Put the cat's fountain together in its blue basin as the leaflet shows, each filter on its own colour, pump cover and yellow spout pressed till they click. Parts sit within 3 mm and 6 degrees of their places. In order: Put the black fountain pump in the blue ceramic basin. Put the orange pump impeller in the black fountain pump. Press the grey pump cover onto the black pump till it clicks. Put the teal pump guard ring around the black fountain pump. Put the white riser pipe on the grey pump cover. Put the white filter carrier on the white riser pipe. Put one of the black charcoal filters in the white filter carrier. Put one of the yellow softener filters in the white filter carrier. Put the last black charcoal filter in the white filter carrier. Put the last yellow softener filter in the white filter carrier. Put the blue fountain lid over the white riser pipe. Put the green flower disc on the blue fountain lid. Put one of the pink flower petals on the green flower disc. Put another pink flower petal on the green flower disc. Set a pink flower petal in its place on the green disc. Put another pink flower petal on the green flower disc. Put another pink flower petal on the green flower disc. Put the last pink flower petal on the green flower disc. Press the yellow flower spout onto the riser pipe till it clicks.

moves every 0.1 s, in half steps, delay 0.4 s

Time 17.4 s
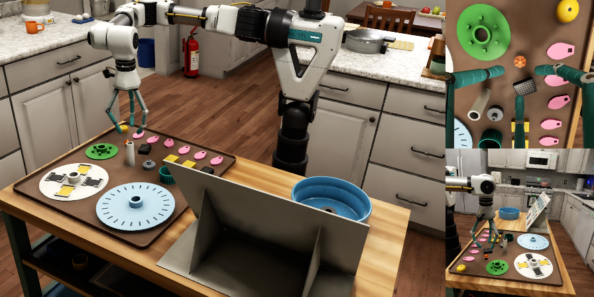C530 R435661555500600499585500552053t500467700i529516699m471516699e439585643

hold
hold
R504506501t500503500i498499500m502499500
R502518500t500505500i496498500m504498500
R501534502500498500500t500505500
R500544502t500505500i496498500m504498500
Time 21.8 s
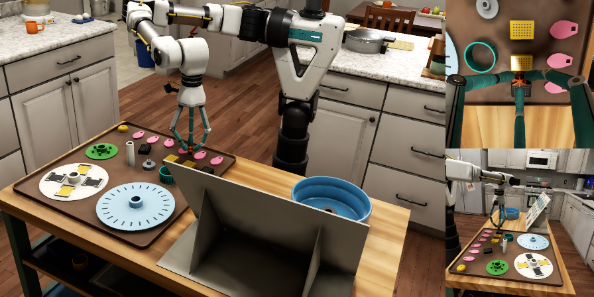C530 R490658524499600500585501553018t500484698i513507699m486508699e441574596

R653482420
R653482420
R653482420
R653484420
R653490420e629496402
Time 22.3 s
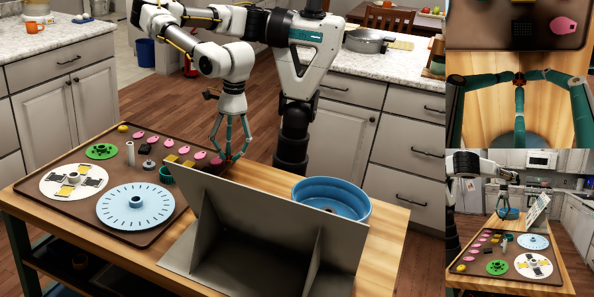C530 R519655508499600500585500553018t500484698i513507699m486508699e455570568

R653496420
R651506420
R647516422
R634528430
R618536438
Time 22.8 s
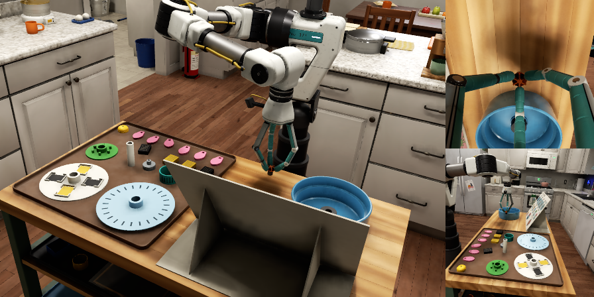C530 R548652492500600501585500553018t500484698i513507699m486508699e478569545

R594542451
R571544464
R544538478
R525532490
R511520497
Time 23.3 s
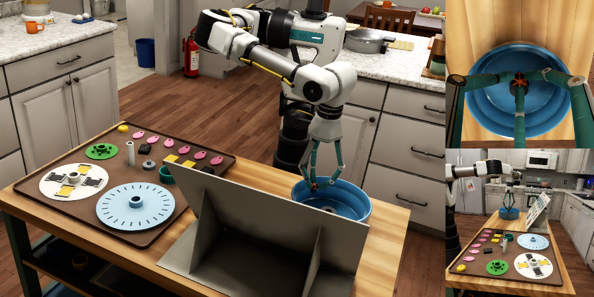C530 R575656477499600501585500553018t500484698i513507699m486508699e505572531

hold
hold
hold
hold
hold
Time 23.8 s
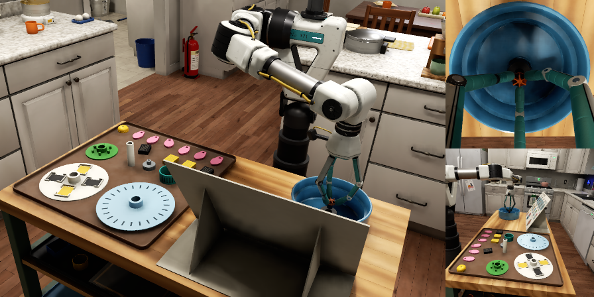C530 R584663473500600500585500553018t500484698i513507699m486508699e515577527

hold
hold
R500498502
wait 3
Rt500509497i485492494m514492494
hold
hold
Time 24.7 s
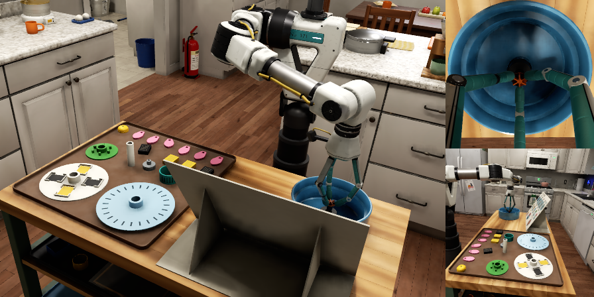C530 R584664472500600500585500553018t500484698i513507699m486508699e515578527

R501500502
R501504502
R501508502
R501508502
R501508502
R501506502
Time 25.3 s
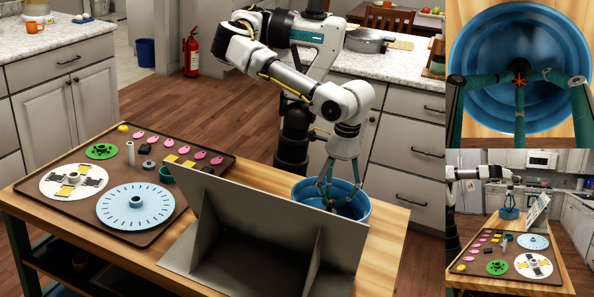C530 R584664472500600500585500553018t500484698i513507699m486508698e514578527

R501506502
R502506500
R504508501
R504510501
R504512501
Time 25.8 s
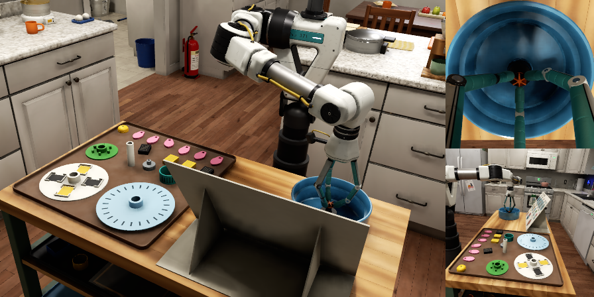C530 R583665473500600500585500553018t500484698i513507699m486508698e514579527

R502512500
R501512502
R501512502
R501510502
hold
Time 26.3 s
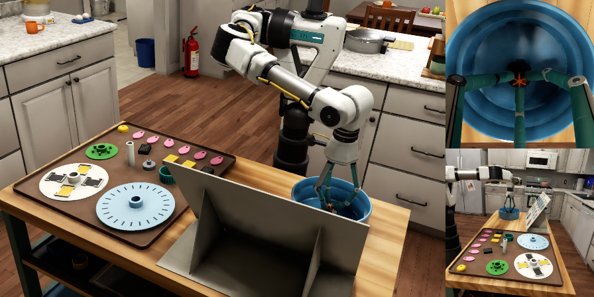C530 R584667473500600500585500553018t500484698i513507699m486508698e515580527

hold
hold
Rt500507498i489494495m510494496
Rt500502500i496498499m503498499
Rt500499500i501500500m500501500
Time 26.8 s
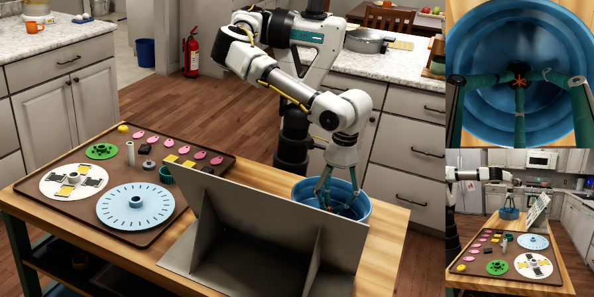C530 R584670473500600500585500553018t500484698i513507699m486508698e515581527

Rt500499500i501501500m499501500
Rt500499500i502501500m499501500
Rt500498500i502501500m498501500
Rt500496500i504502501m497502500
Rt500496500
Ri504503501
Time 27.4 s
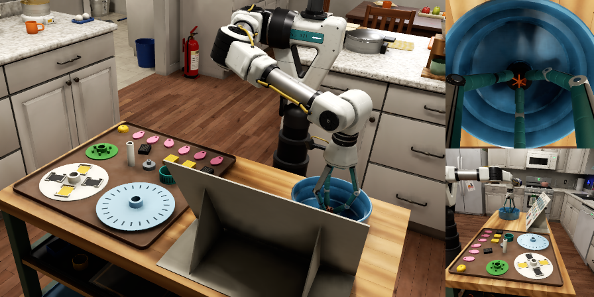C530 R584670473500600500585500553022t500482699i515508699m484509699e515581527

Rt500501500
Rt500501500i504503501
Ri504502500
hold
Ri503501500
Rt500499500i500500501
Ri499500500
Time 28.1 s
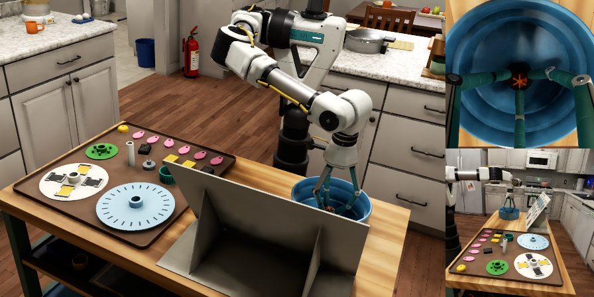C530 R584670473500600500585500553029t500479699i518510699m481511699e515581527

hold
R502498500t500497500i501501500m496502501
R502488500t500491500i507504500m490506501
R500476502i507504500m488507501
R490454506t500494500i505503500m493504500
R472438514m499501500
R440432528500498500500m502499500
R405438543
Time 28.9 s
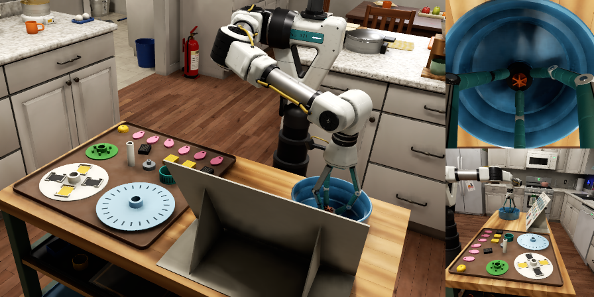C530 R584670473500600500585500553040t500473699i523513699m477513699e515581527

R376450554500496500500
R359460562502494500500
R350472564502492500500
R348482568502492500500
R348490568502492500500
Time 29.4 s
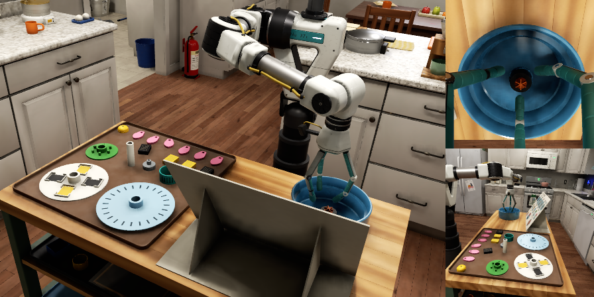C530 R576660476500600499584500554052t500468699i528516699m472516699e506574530

R348492568502492500500
R350494568502492500500e384494604
R348494566501492502500
R348494566501490502500
R348496568501490502500
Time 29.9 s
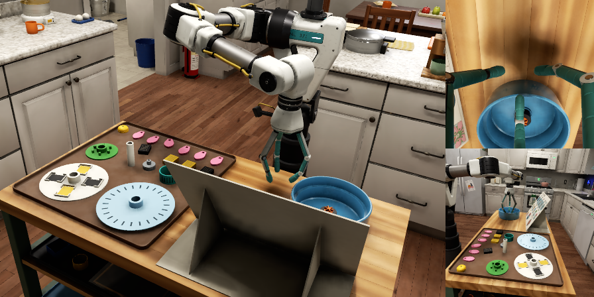C530 R547655487500600499582500557051t500467699i528516699m472516699e478570544

R348496568502490500500
R348494568502492500500
R350494568502492500500
R350494566500492502500e442510630
R348494566500492502500
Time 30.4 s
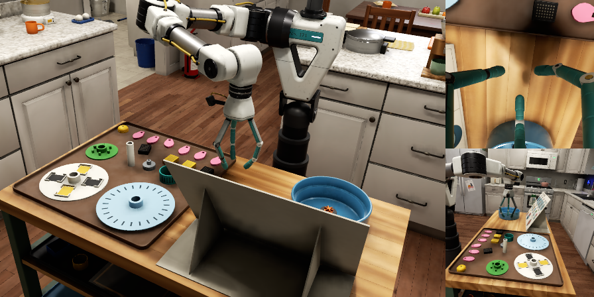C530 R517654500500600499578500562051t500467699i528516699m472516699e457570565

R348492566500492502500
R352490567502494500500
R359492562502494500500
R376506554
R398526547
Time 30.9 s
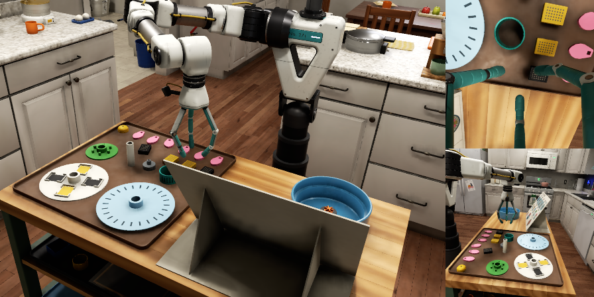C530 R487653512500600499575500567051t500467699i528516699m472516699e443572590

R430546532500498502500e495520546
R460556519
R484550508
R497538503
R500522502
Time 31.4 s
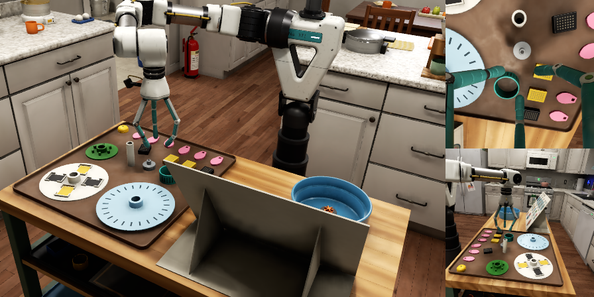C530 R460654524501600500572500569051t500467699i528516699m472516699e438577610

hold
hold
hold
R504498501
hold
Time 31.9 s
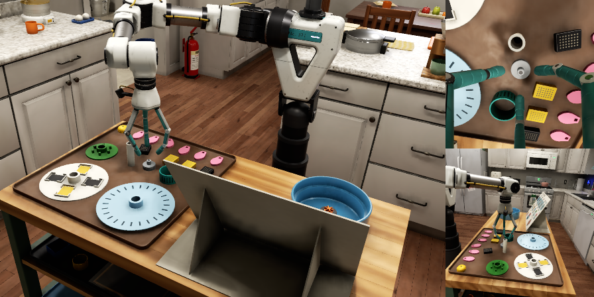C530 R455663526500600500572500570051t500467699i528516699m472516699e438579613

hold
hold
R504496501
hold
R504496499
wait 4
R503506503
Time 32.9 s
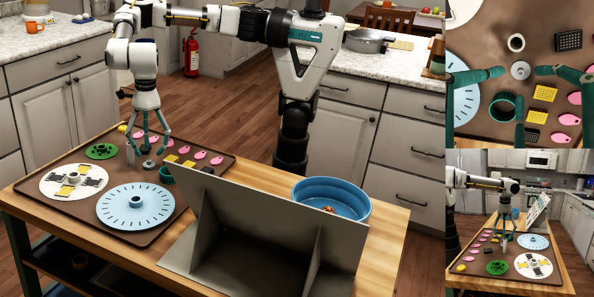C530 R455663526500600499572500570051t500467699i528516699m472516699e437579613

R503516503
R503534505
R503548503
R503556503
R503554503
R502544500
R502530500
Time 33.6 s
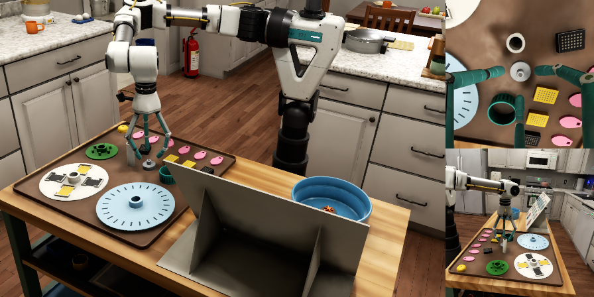C530 R455667526500600500572500570051t500467699i528516699m472516699e437580613

R502516500500500500500
hold
hold
hold
R504498501
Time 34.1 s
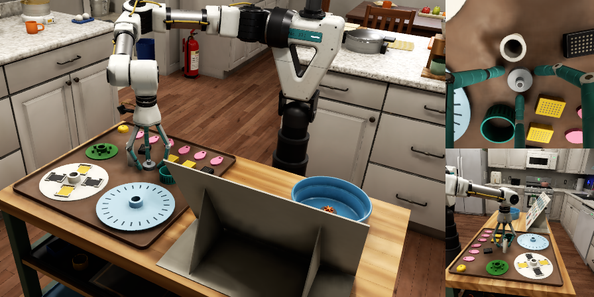C530 R455676526500600500572500570051t500467699i528516699m472516699e437583612

hold
Rt500501500i498499500m502499500
Rt500507500i493496500m507496500
Rt500511500i491495500m509495500
Rt500502500i496498499m504498499
Rt500512496i483490494m518490494
Rt500526490i467481485m533480485
Rt500535486i456475478m543475478
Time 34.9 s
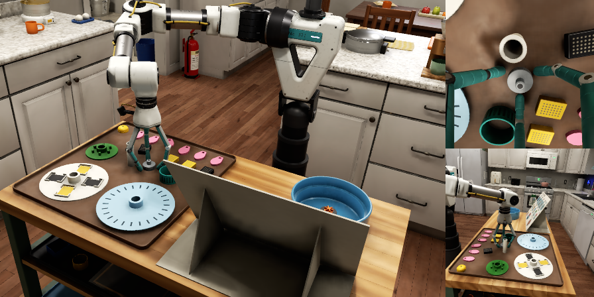C530 R455677526500600500572500570045t500470699i525514699m475515699e437584611

Rm543475478
Rt500532489
Rt500531489
hold
hold
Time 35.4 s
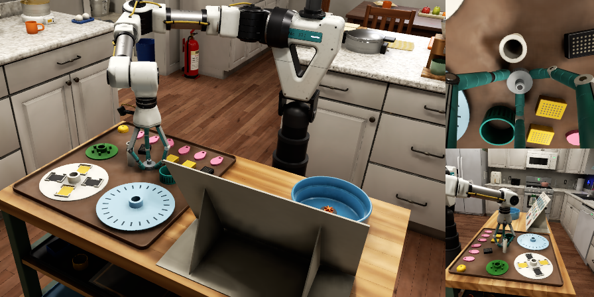C530 R455677526500600500572500570032t500478697i519512698m481512698e437584611

R501486502
R503472503
R504444501
R504418501e500474508
R507398498e501466506
R515390496
R543406486m544475477
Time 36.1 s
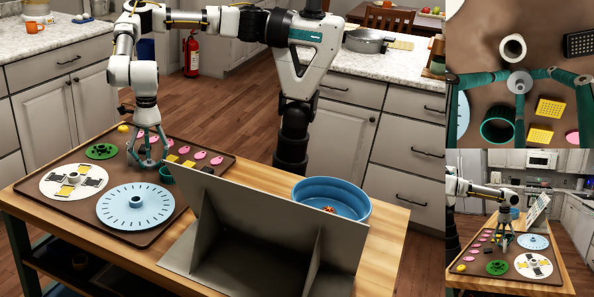C530 R455675526500600500572500570032t500478697i519512698m481512698e437583612

R573430472
R607462456
R633486446
R649498439e527484391
R655502437e532484386
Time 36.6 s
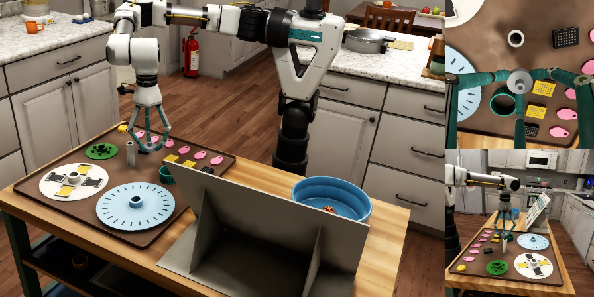C530 R457658525500600499572500570031t500478697i519512698m481512698e438578612

R657500437e541482380
R659498438e551486376
R659498438e559486376
R660498436
R658498436
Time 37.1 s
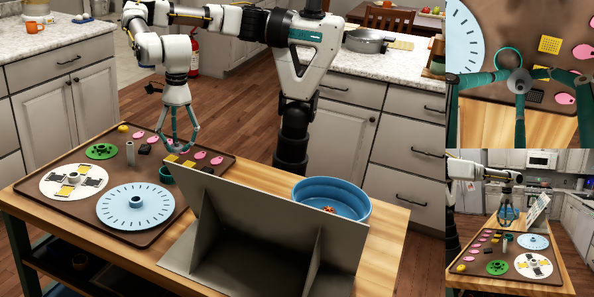C530 R480654515500600500572500570031t500478697i519512698m481512698e442574595

R658498436
R657498437
R659500438
R659500438
R660500436e617500399
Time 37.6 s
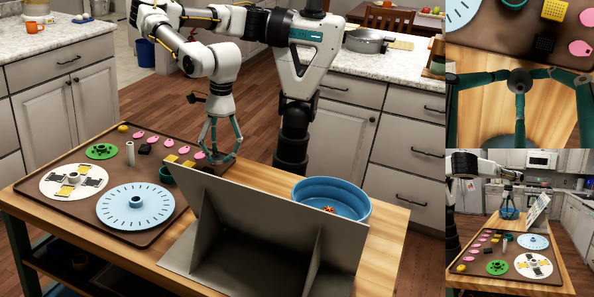C530 R510654503499600500572500570031t500478697i519512698m481512698e454571570

R660500436t500530490i457475477m544475477
R657504437
R657510439
R652516440
R641522446
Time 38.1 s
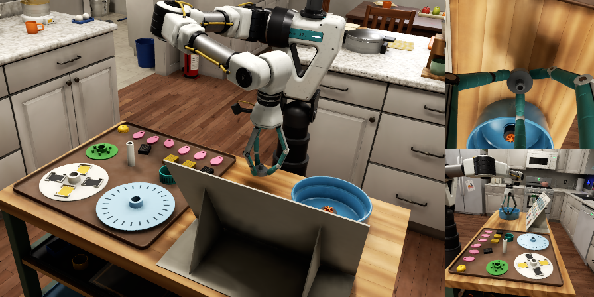C530 R540655490500600500572500570031t500478697i519512698m481512698e474571547

R623528452
R598534462
R573540472
R545536482
R525530492
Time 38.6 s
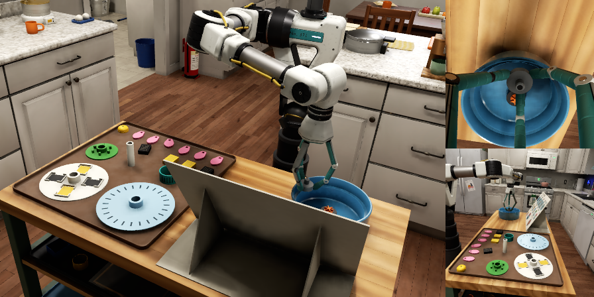C530 R570657478500600501572500570032t500478697i519511698m481512698e500573532

hold
R504508501
hold
R501500502
hold
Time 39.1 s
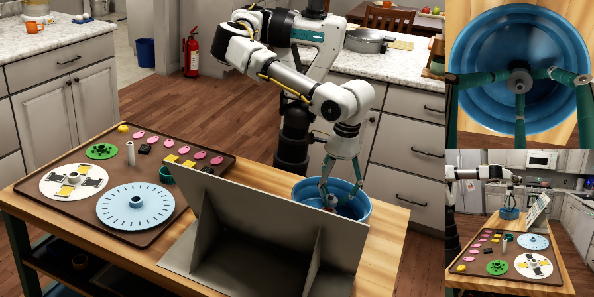C530 R584664473500600500572500570032t500478697i519511698m481512698e514579527

hold
hold
hold
hold
R500500502
Ri456476477
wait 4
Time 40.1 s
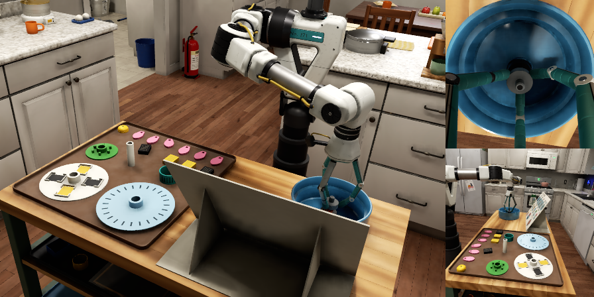C530 R584665473500600500572500570032t500478697i519511698m481512698e515579527

R502502500
R500504502
R500508502
R501508502t500530490m545476476
R502506500
R504506501
R502506500
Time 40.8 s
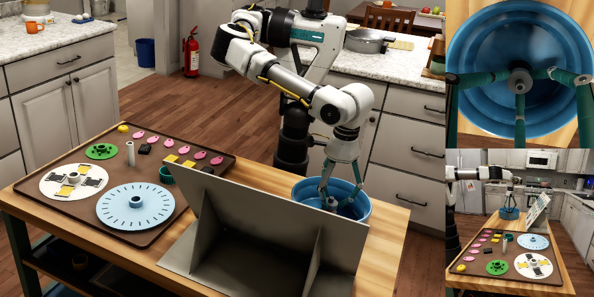C530 R584666473500600500572500570032t500478697i519512698m481512698e514580527

R502508500
R502508500
R502510500
R501508502
R501506502
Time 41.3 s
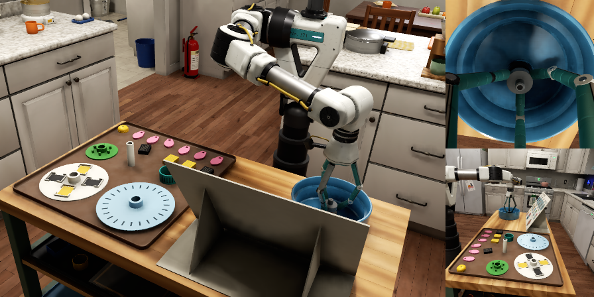C530 R584668473500600500572500570032t500478697i519512698m481512698e514580527

R501504502
hold
hold
R502506500
R502514500
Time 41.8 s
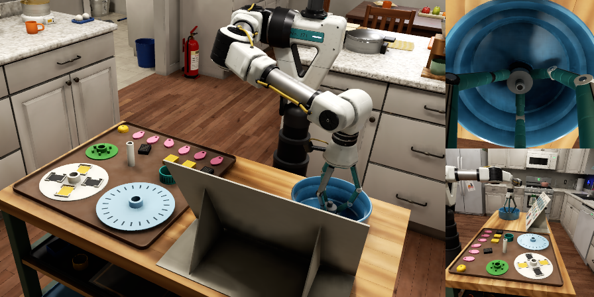C530 R584670473500600500572500570032t500478697i519512698m481512698e514581527

R502520500500500500500
R502524500
R502528500
R502530500t500533488i458475479m542475479
R500530502
R500528502
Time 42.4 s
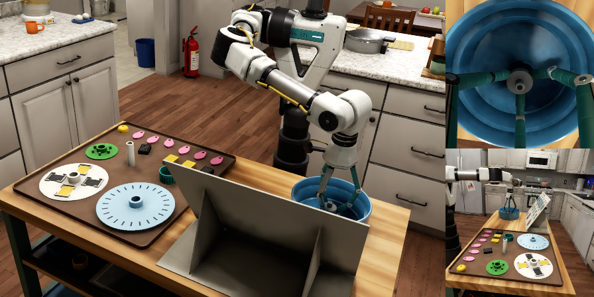C530 R584670473500600500572500570031t500478697i519511698m481512698e515582527

R500522502
R501516502
R501510502
R501504502
R501500502
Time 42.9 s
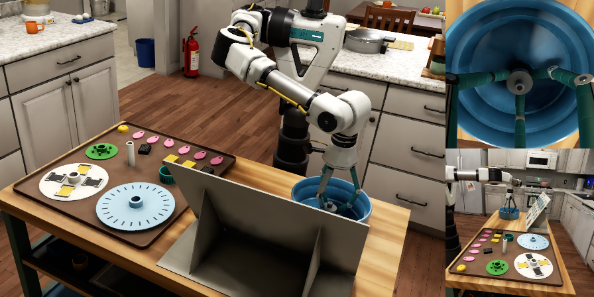C530 R584671473501600499572500570031t500478697i519511697m481512698e515583527

R501498502
R501498502
R501498502
hold
hold
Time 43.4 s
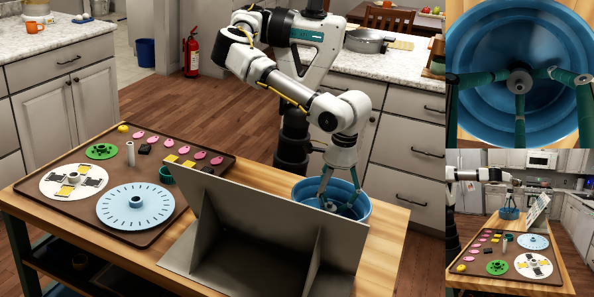C530 R584670473501600500572500570031t500478697i519511698m481512698e515582527

Rt500517495i477487492m522487492
Rt500499500i500500501m500500501
Ri501500500m499500500
Rt500499500i501500500m499501500
Rt500499499i501500499m499501499
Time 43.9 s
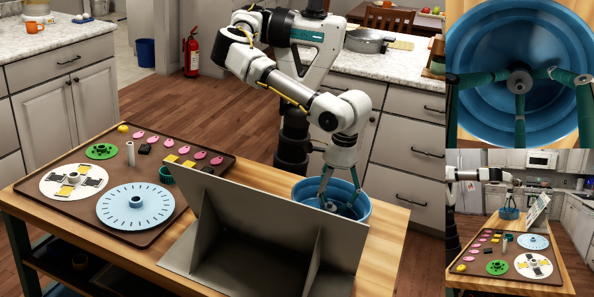C530 R584670473500600500572500570032t500477697i520512698m480512698e514582527

Rt500498500i502501500
Rt500494501i506503500m495503500
Ri505503501
Rt500497501i504502501m496502501
Rt500499501
Rt500499501m499500501
hold
